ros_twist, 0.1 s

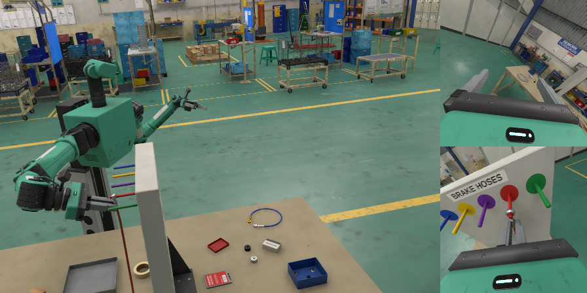R 622 -755 1270, 76 53 -38, 50 -85 -17, 9. L 354 590 1141, 91 -40 -7, -35 -86 38, 110. Base. Camera 1229 -1490 1813, -31 87 -39, 95 31 -7

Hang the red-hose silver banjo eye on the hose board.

right_twist: {linear: {x: 0.058, y: 0.033, z: -0.008}, angular: {x: 0.00, y: 0.00, z: 0.00}}
right_gripper: {position: 0.000}
left_twist: {linear: {x: 0.000, y: 0.000, z: 0.000}, angular: {x: 0.00, y: 0.00, z: 0.00}}
left_gripper: {position: 0.110}
cmd_vel: {linear: {x: 0.000, y: 0.000}, angular: {z: 0.00}}
